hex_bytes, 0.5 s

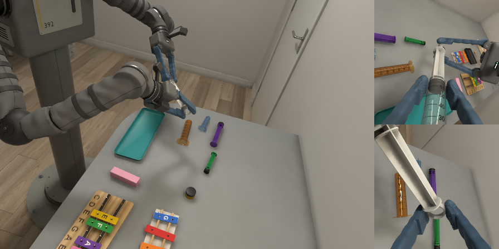R 87 515 683, 69 61 39, 70 -70 -15, 28. L 13 469 804, 29 56 -77, -60 -52 -60, 30. Camera 688, 11 64 76, 99 -17 0

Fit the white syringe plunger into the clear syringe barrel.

5AC86183678D6C8798FFF7C88387147DE7D9800FFF
